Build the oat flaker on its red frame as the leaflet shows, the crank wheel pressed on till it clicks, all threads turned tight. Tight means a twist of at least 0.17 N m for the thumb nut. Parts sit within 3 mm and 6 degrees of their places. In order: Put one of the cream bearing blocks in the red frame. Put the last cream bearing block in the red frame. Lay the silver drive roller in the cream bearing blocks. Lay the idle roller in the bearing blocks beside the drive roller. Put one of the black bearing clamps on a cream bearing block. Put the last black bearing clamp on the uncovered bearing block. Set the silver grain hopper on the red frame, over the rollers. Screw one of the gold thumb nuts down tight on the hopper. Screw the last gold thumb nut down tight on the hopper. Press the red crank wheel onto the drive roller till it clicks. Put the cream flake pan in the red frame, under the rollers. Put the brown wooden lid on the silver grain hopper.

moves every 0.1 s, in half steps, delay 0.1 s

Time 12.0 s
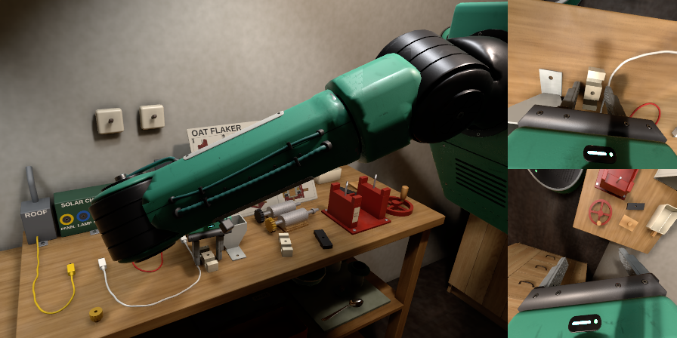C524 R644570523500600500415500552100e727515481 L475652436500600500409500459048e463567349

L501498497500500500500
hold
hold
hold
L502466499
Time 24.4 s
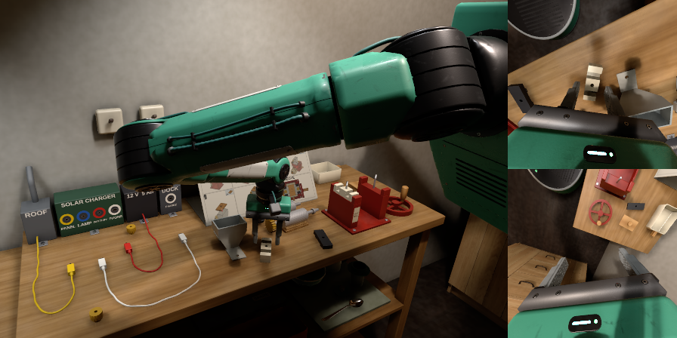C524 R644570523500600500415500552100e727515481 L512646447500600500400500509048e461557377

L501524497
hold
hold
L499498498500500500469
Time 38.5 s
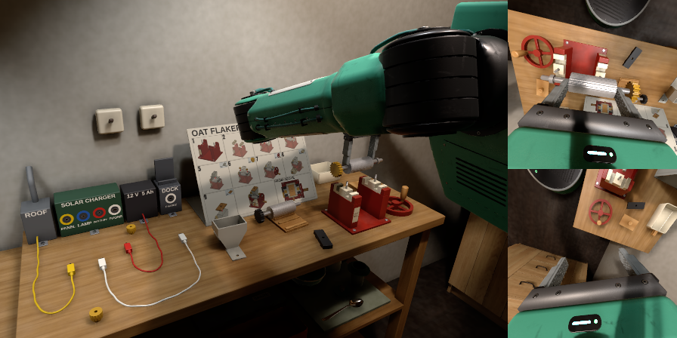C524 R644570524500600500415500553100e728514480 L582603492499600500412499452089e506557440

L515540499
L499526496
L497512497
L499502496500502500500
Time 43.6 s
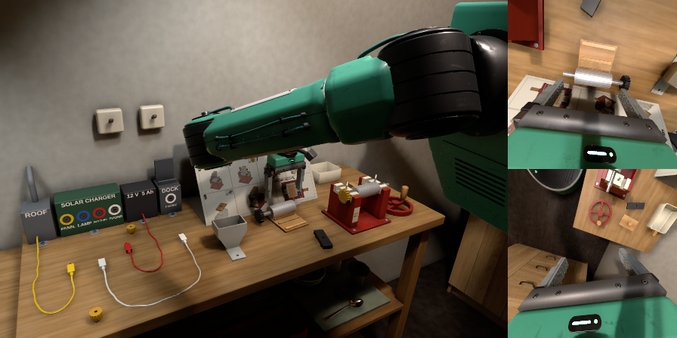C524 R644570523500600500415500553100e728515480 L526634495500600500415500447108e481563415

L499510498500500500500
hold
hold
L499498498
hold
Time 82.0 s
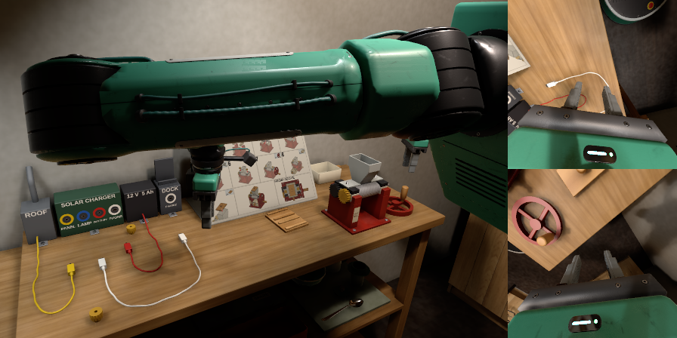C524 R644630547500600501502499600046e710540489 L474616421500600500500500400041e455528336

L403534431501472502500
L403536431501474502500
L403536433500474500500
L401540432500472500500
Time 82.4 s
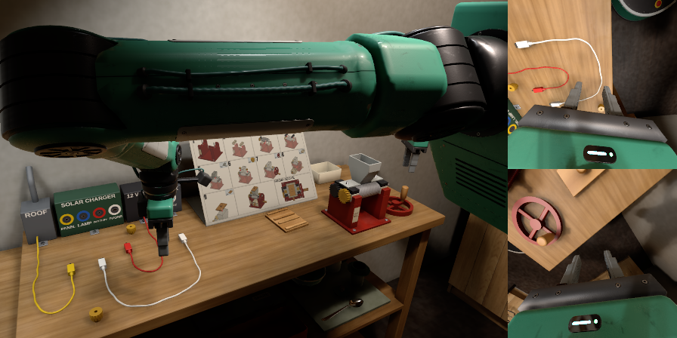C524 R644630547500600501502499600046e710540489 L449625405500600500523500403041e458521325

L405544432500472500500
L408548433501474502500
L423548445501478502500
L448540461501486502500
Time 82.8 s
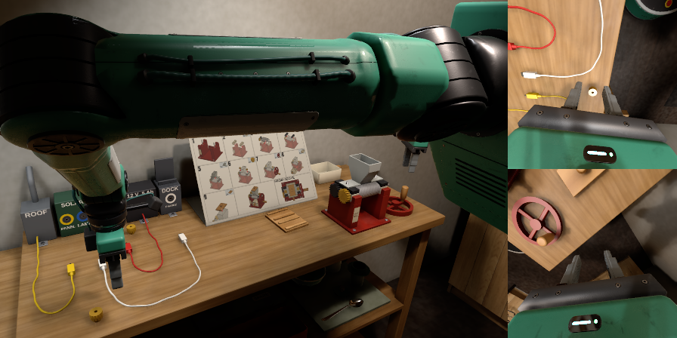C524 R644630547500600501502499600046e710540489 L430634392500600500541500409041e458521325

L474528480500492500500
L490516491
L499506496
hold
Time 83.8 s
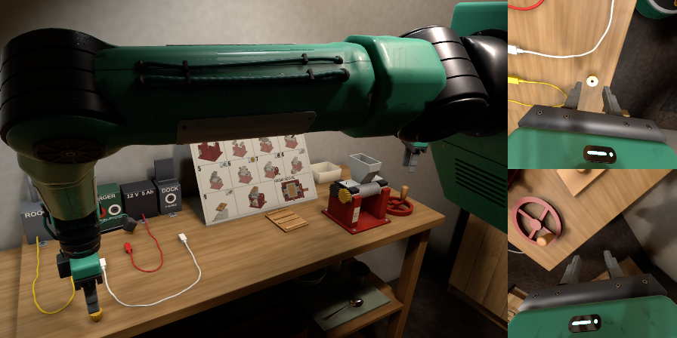C524 R644630547500600501502499600046e710540489 L422642387500600500547500412041e458523328

hold
hold
L502502499
L502516499
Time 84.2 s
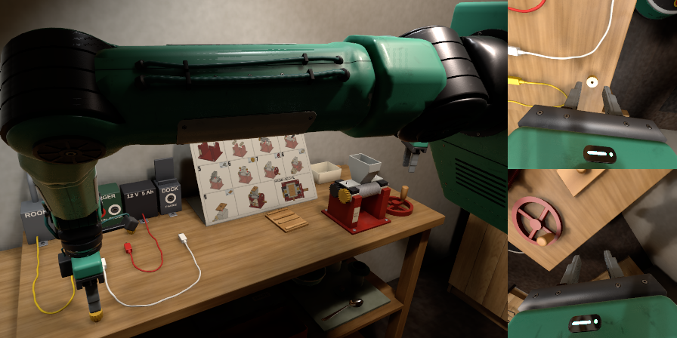C524 R644630547500600501502499600046e710540489 L423642387500600500547500412041e458523328

L504534499
L504540499
L504536499
L504520499
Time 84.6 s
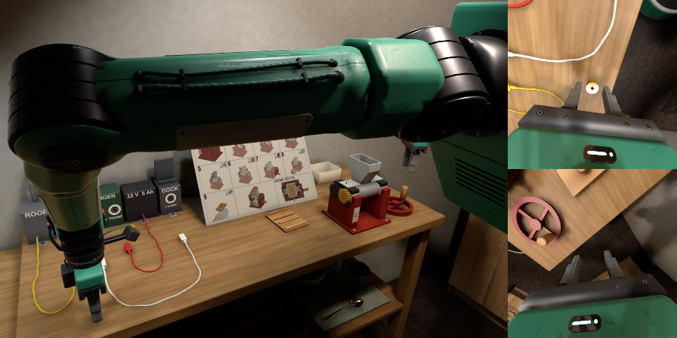C524 R644630547500600501502499600046e710540489 L423650387500600500547499412041e457528331

hold
hold
L502498499503500501472
hold
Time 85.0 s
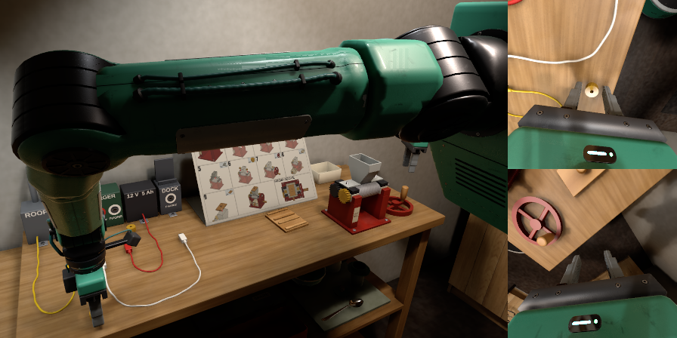C524 R644630547500600501502499600046e710540489 L423651387500600500547500412037e457528332

L502498499500500500500
hold
hold
hold
L510470503
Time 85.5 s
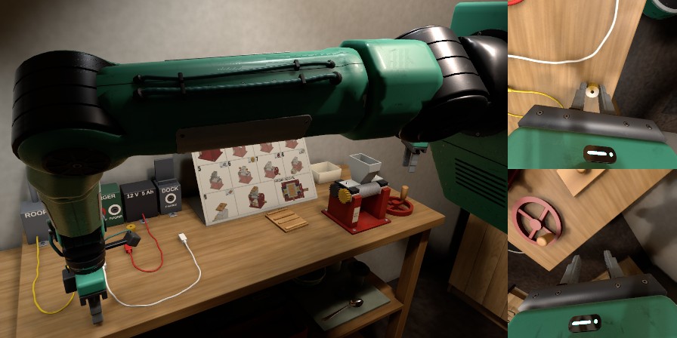C524 R644630547500600501502499600046e710540489 L423651387500600500547500412024e457528332

L524440513500502500500
L551428530500506500500
L580428550500510500500
L596434561500510500500
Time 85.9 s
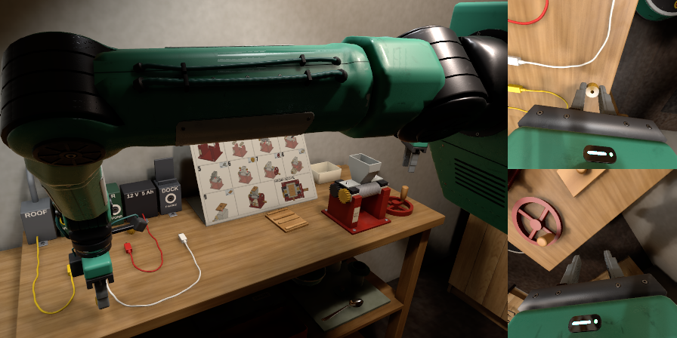C524 R644630547500600501502499600046e710540489 L428642391500600500546500411024e458523328

L600442566500510500500
L603450567500512500500
L603452567500512500500
L605454566500512500500
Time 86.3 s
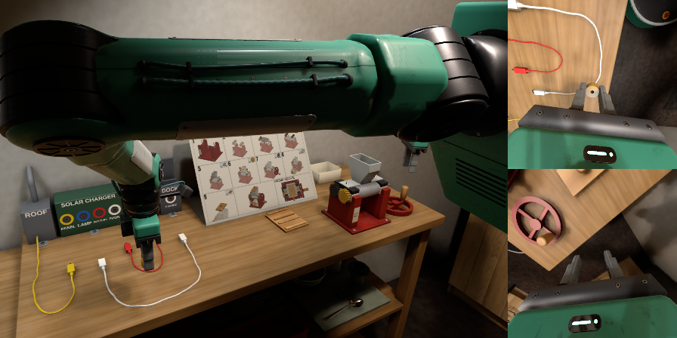C524 R644630547500600501502499600046e710540489 L452628407499600500537500407024e457523328

L607456566499512498500
L607460567499512498500e484536555
L606460570500512500500e486538567
L606460570500512500500e487536581
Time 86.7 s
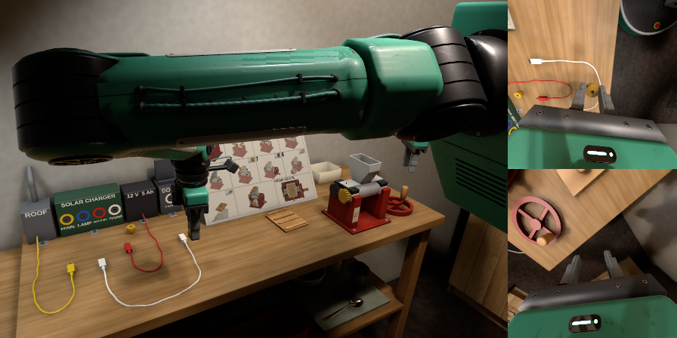C524 R644630547500600501502499600046e710540489 L473620419500600500529500404024e456528335

L608464569500512500500e490540591
L608464569502512499500
L610466569501512497500
L607466567500512500500
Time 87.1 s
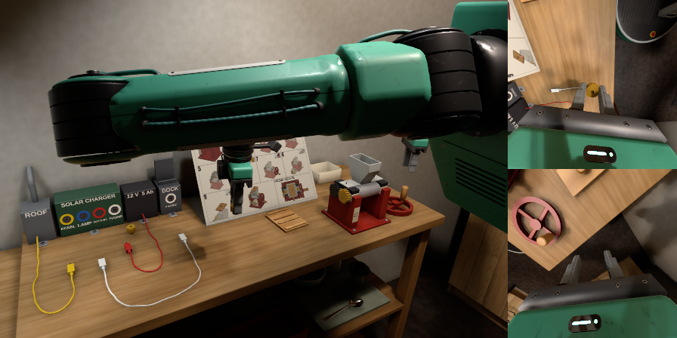C524 R644630548500600501502499600046e710540489 L495612435499600500520500402024e454536354

L608466569500512500500
L610468569500512500500e528532630
L608470569500512500500e537522631
L610470569502512499500e547520630
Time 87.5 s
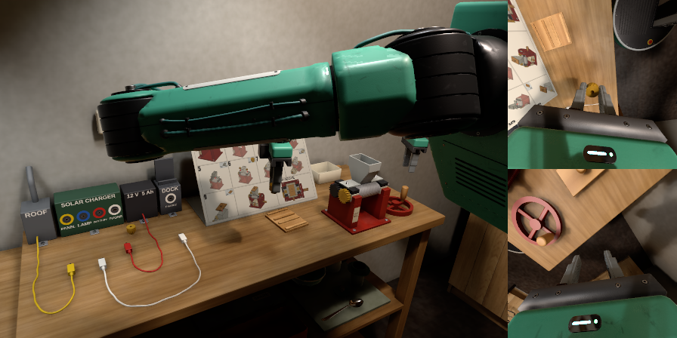C524 R644630548500600501502499600046e710540489 L521604453499600500510500401024e460546388

L610470569501512497500e559518628
L607472567499512498500e565512621
L608474569500512500500e575506620
L610476569502512499500e583502612
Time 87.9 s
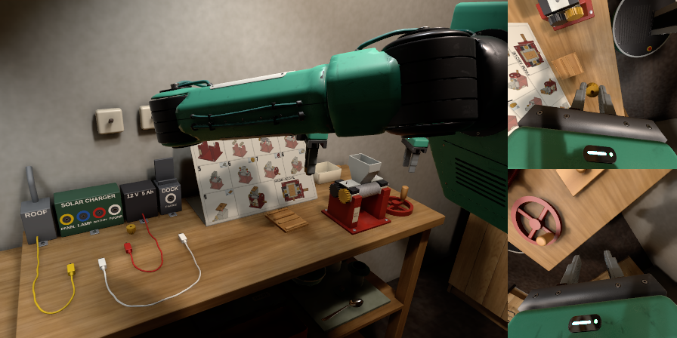C524 R644630548500600501502499600046e710540489 L542599466500600500502500400024e470548408

L610478569502512499500e589500604
L608480569502514499500e594496596
L607484567502514499500e600494587
L610488569502512499500e606492581
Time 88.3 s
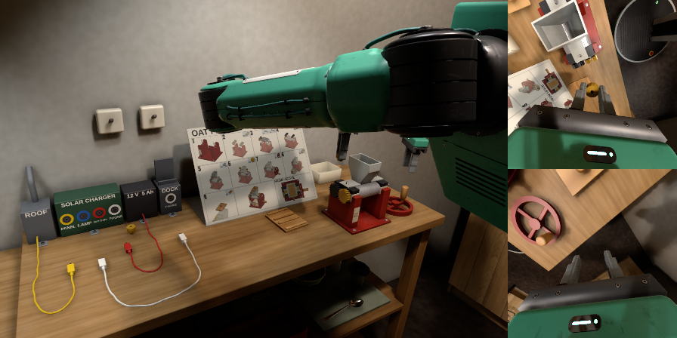C524 R644630548500600501502499600046e710540489 L566594482499600500493500400024e489548431

L608494569502512499500e611494572
L604504569502512499500e612494562
L595520561501512497500
L566546542501508497500
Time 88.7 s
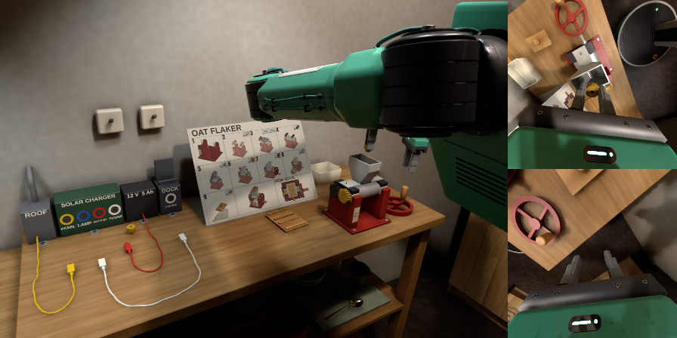C524 R645630548500600501502499600046e710540489 L590594498499600500483500401024e512546447

L533568522502504499500
L509568507
L497558499
L497536497
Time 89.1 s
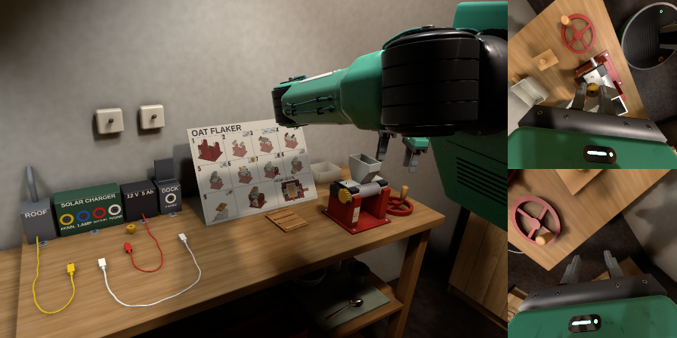C524 R644630548500600501502499600046e710540489 L600607505499600500479500402024e524553450

L497516497
L499504498
L499502498
hold
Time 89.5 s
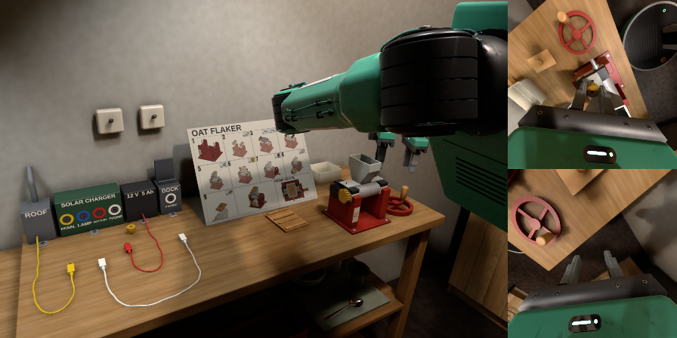C524 R644630548500600501502499600046e710540489 L600611505499600501479500402024e525554449

hold
hold
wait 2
L495498493
hold
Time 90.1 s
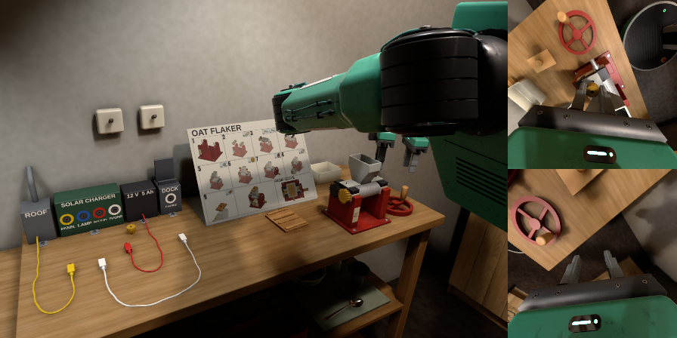C524 R644630548500600501502499600046e710540489 L600612505499600501479500402024e525555449

L496498495
hold
hold
L500506500
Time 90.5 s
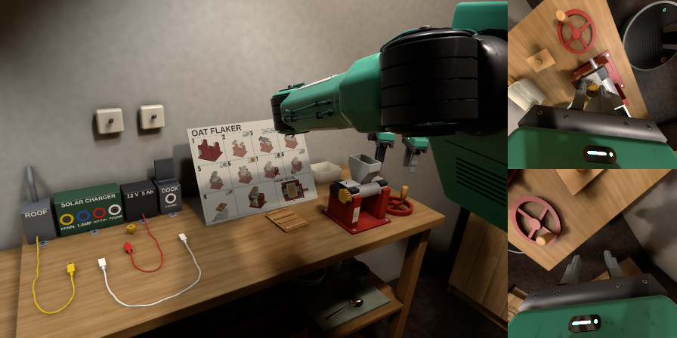C524 R644630548500600501502499600046e710540489 L599612504499600501479500402024e524555449

L503514501498500501500e511502502
L502512499e510500503
hold
L497498497
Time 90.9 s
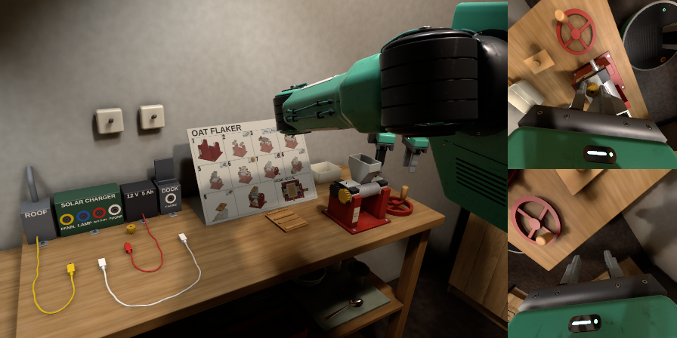C524 R644630548500600501502499600046e710540489 L600614505499600500479499402024e525555449

hold
hold
hold
L499502498502500499500
L499506498
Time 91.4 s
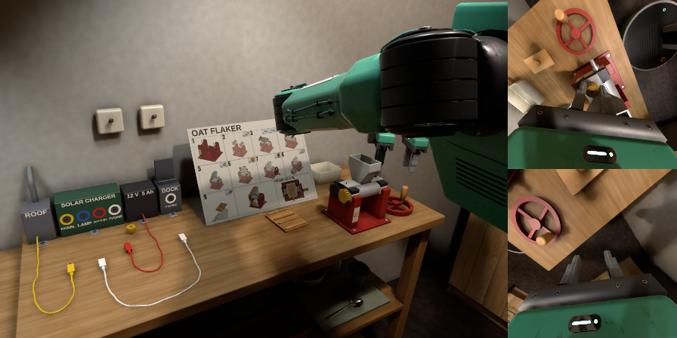C524 R644630548500600501502499600046e710540489 L600614505499600500479500402024e525555449

L499506496
L499506496
L499506496
L499504496
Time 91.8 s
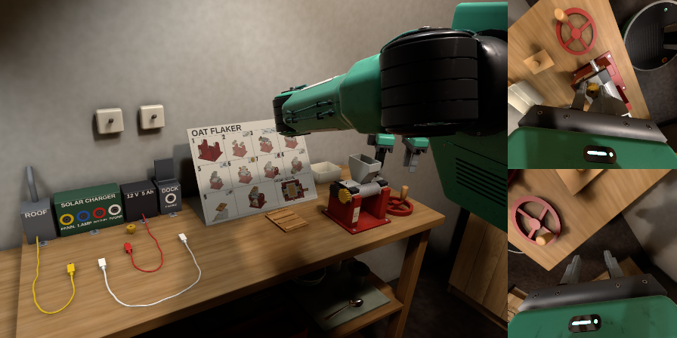C524 R644630548500600501502499600046e710540489 L600616505499600500479500402024e525556449

L499502496
hold
hold
L499498496500512500500
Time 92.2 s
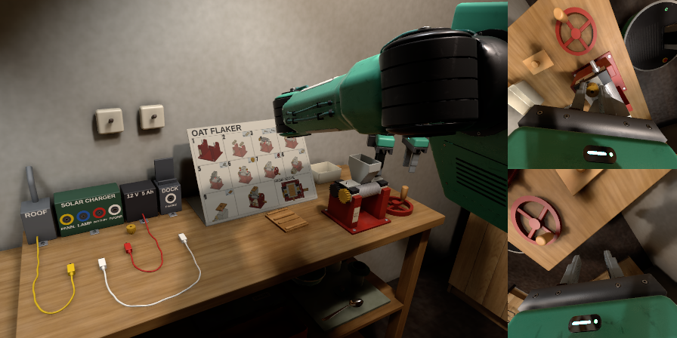C524 R644630548500600501502499600046e710540489 L600617505499600501479500402024e525556449

L499498496500530500500
L499496496500562500500
L499496496500592500500e500480506
L499496496500606500500
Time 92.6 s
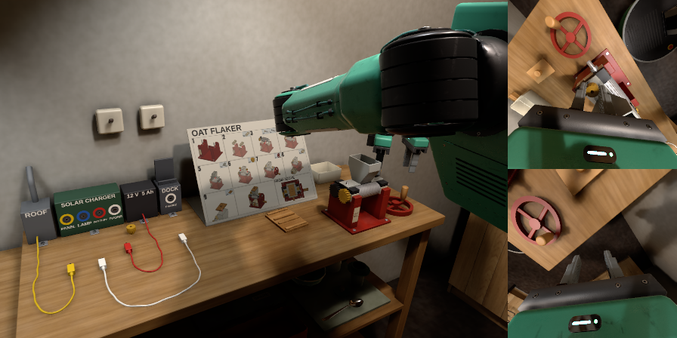C524 R644630548500600501502499600046e710540489 L600617505499600500447500415024e525554449

L499496496500608500500
L499496496500610500500e503480508
L499496496500610500500
L499496496500610500500
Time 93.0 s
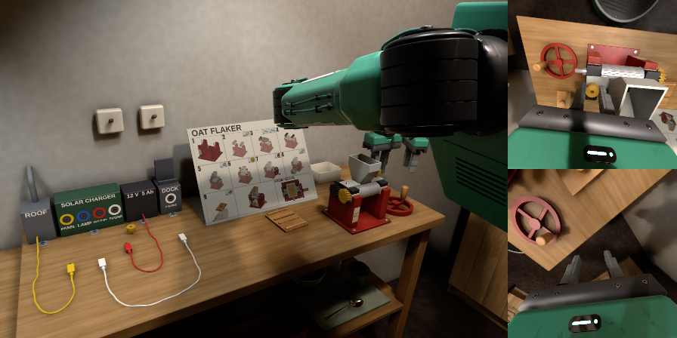C524 R644630548500600501502499600046e710540489 L600617504500600500402500480024e524550450

L499496498500610500500e506484506
L499496498500612500500
L499496498500610500500
L499496498500610500500e506486506
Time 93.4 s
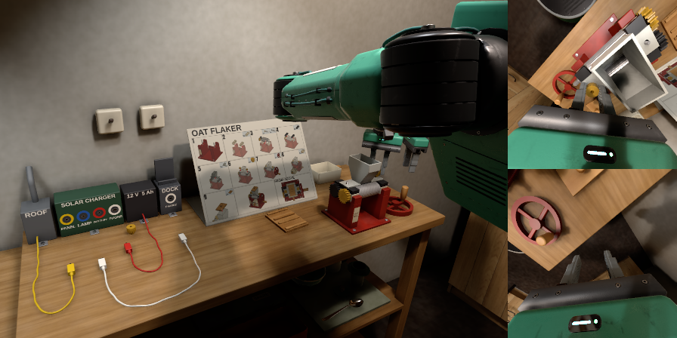C524 R644630548500600501502499600046e710540489 L599617505500600500414500550024e524548451

L501496497500610500500
L501496497501610502500
L501496497500610500500e506488504
L501496497500610500500
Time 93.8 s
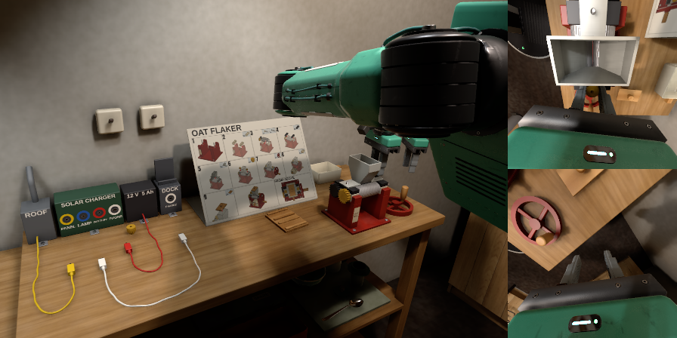C524 R644630548500600501502499600046e710540489 L599617505499600500478500598024e525545452

L501496497500610500500
L501496497500610500500e506488504
L501496497500610500500
L501496497500610500500
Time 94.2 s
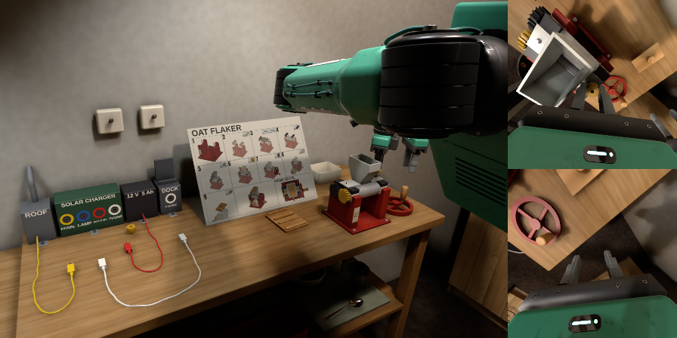C524 R644630548500600501502499600046e710540489 L599617505498600500566501575024e525542453

L501496497500608500500e503492501
L501496497500608500500
L501496496500610500500e506490504
L501496496500610500500
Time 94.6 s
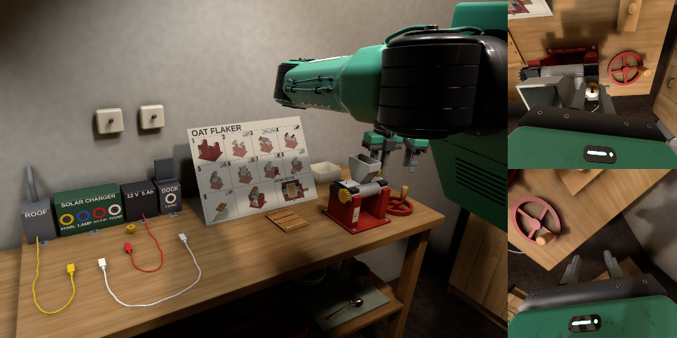C524 R644630548500600501502499600046e710540489 L599617505498600500599501514024e525540453

L501496496500602500500
L501496496500562500500
L501496496500522500500
L501496496500504500500
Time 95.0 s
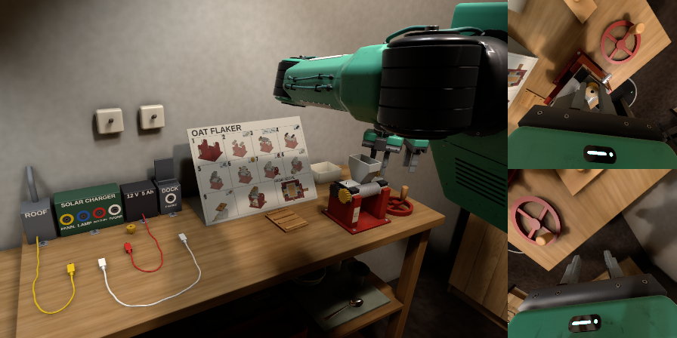C524 R644630548500600501502499600046e710540489 L599617505499600501586501448024e525539453

hold
L501496496500498500510
L501496496500488500506
L499498496500470500500
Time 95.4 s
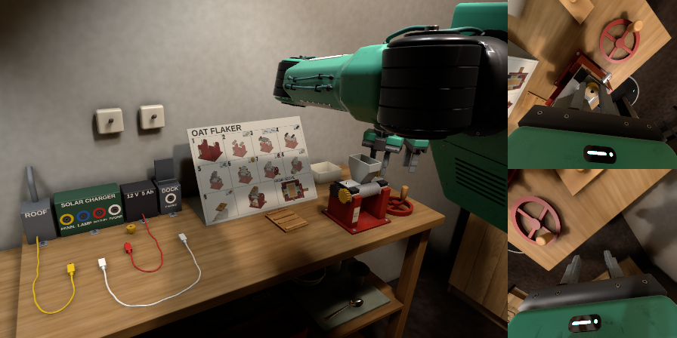C524 R644630548500600501502499600046e710540489 L600617505499600501585501447034e525539453

L497500499500436500500e504502501
L496500499500406500500
L497498497500394500500
L498498494500388500500e501512497
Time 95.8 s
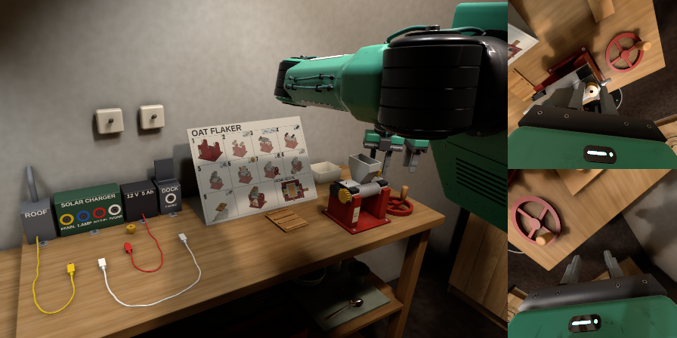C524 R644630548500600501502499600046e710540489 L600617505499600500599501488030e525539453

L499496496502388499500
L497498499500390500500e504508499
L497500497500390500500
L499498496500388500500
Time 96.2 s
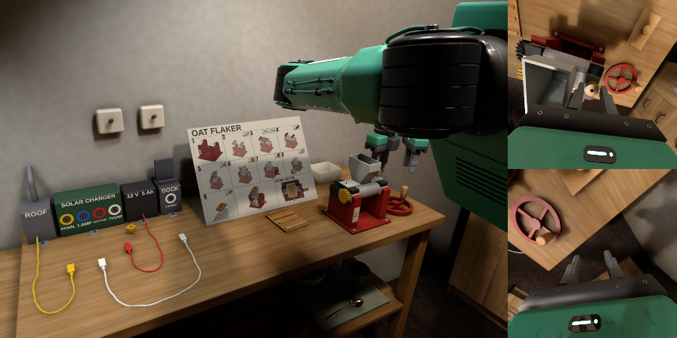C524 R644630548500600501502499600046e710540489 L599617505499600500568501573030e525542453

L499498496500388500500e504512499
L497498497500390500500
L499498496500390500500
L499498496500390500500e504512499
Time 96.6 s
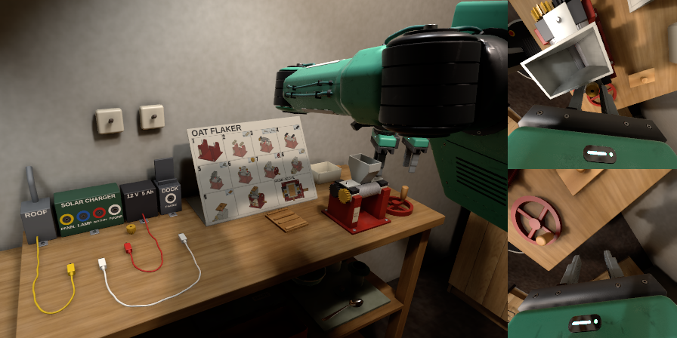C524 R644630548500600501502499600046e710540489 L599617505499600500491500600030e525545452

L499498496500390500500
L499498496500390500500
L499498496500390500500e503516497
L499498498500388500500
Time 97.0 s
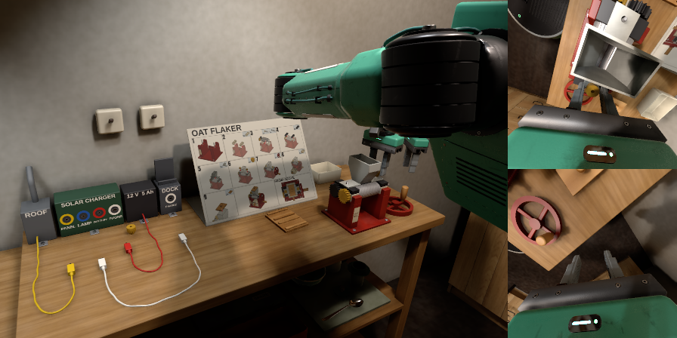C524 R644630548500600501502499600046e710540489 L599617505499600499427500569030e525547451

L499498498502388499500e504512499
L501498496502388499500
L499496496500390500500
L499498496500390500500e505516496
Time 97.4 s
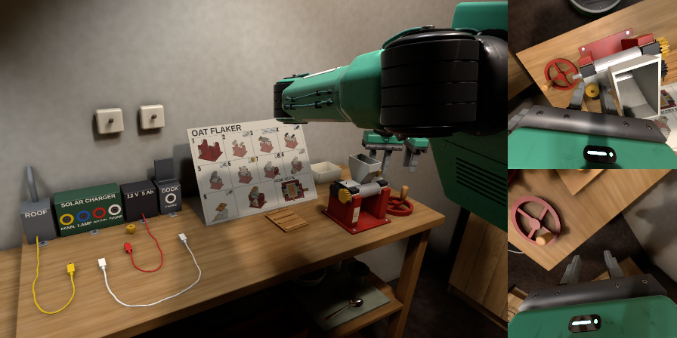C524 R644630548500600501502499600046e710540489 L600617505499600500400499491030e524550451

L499500498500390500500
L499498498500390500500
L499498498500390500500e507520495
L499498498502396499500
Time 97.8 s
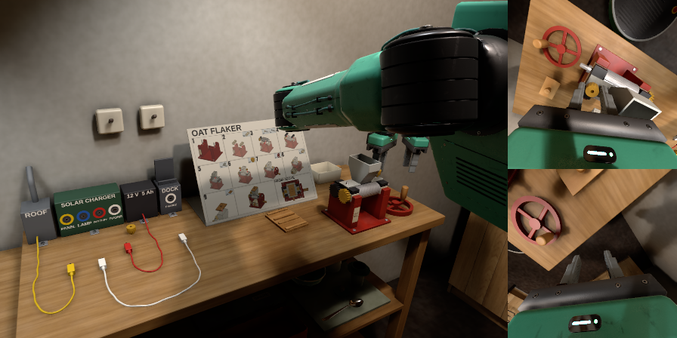C524 R644630548500600501502499600046e710540489 L600617505499600500439499421030e525554449

L497498497502436499500
L499498496500476500500
L499498498
hold
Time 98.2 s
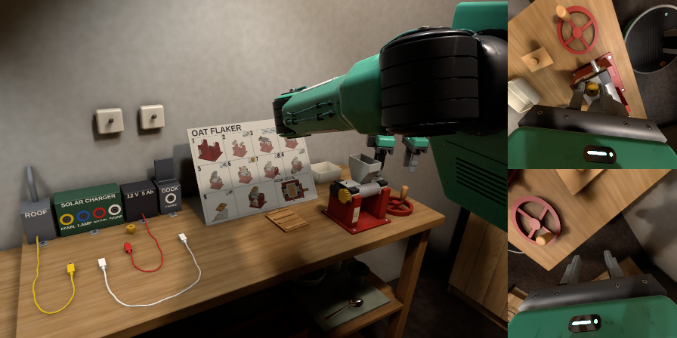C524 R644630548500600501502499600046e710540489 L600617505499600500485500401030e525557449

L499498496502504499484
L497498497502514499500
L497498497500528500500
L497498497500562500500e500482506
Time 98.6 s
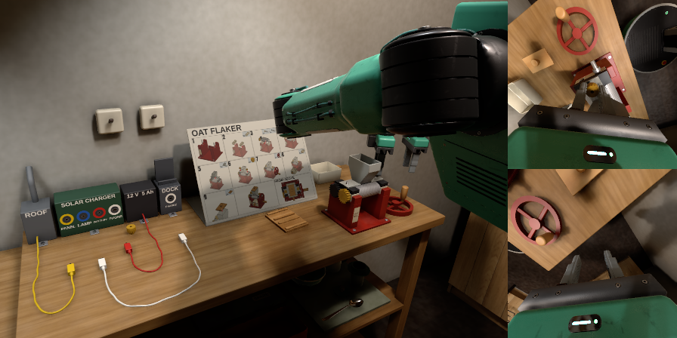C524 R644630548500600501502499600046e710540489 L600617505500600501480501402022e525557449

L497498497500594500500
L497498497500608500500
L497498497500610500500e503480508
L497498497500610500500
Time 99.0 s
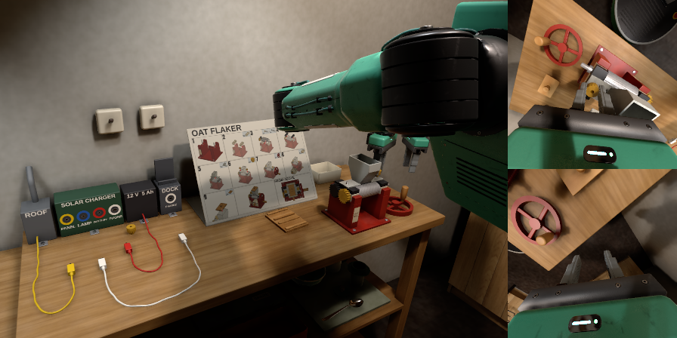C524 R644630548500600501502499600046e710540489 L600617505500600500427500431022e524553449

L497498497500610500500
L497498497501610502500e505482507
L497498499501612502500
L497498499500612500500
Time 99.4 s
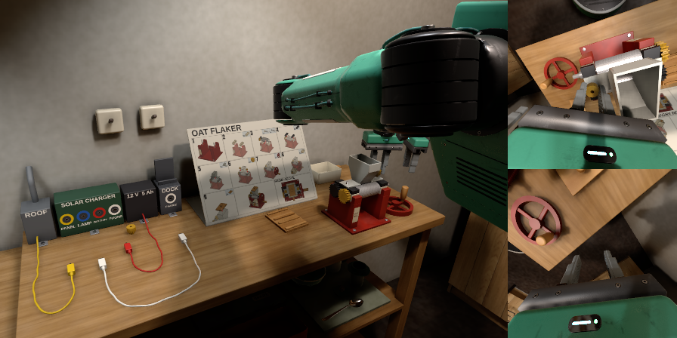C524 R644630548500600501502499600046e710540489 L599617504500600500402500518022e524548451

L499498498500610500500e506484506
L499498498501612502500
L499498498500610500500
L499498498500610500500
